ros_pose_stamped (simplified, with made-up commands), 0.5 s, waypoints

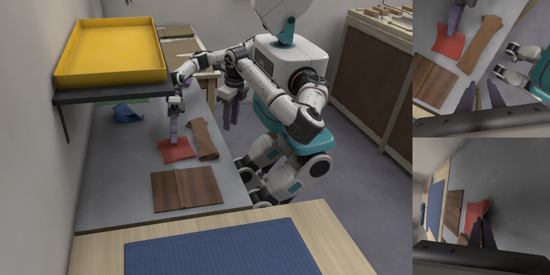R 538 123 23, 13 71 -69, -2 -70 -72, 5. L 342 225 142, 0 -9 -100, -78 -63 6, 34. Base. Camera 657 1172 756, -19 -80 -56, -97 22 1
right_pose: {position: {x: 0.5380, y: 0.1232, z: 0.0229}, orientation: {x: -0.919, y: 0.034, z: -0.059, w: 0.388}}
right_gripper: {position: 0.0045}
left_pose: {position: {x: 0.3420, y: 0.2251, z: 0.1416}, orientation: {x: 0.901, y: -0.431, z: 0.018, w: 0.041}}
left_gripper: {position: 0.0340}
base: {forward: 0.0000, left: 0.0000, turn_left: 0.000}

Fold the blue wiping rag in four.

right_pose: {position: {x: 0.5382, y: 0.1238, z: 0.0272}, orientation: {x: -0.919, y: 0.034, z: -0.059, w: 0.389}}
right_gripper: {position: 0.0206}
left_pose: {position: {x: 0.3420, y: 0.2251, z: 0.1415}, orientation: {x: 0.902, y: -0.430, z: 0.019, w: 0.039}}
